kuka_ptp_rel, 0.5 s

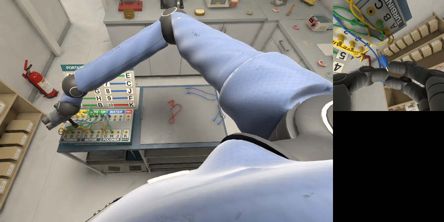R joints 77 10 -107 102 -33 -40 45, 709 305 189, 44 52 -73, -50 82 27, 0, tips 0 -12 158, 15 9 160, -15 5 160. Torso joints 924. Base. Head -25 58. Camera 121 -33 904, 47 -22 -85, -43 -90 0

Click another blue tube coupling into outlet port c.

PTP_REL {A1 -5.45, A2 1.38, A3 -5.83, A4 -2.38, A5 17.00, A6 -1.60, A7 -8.80}
GRIP(0.4)
SET_base({forward 0.1, left 0.0, turn_left 0.05})
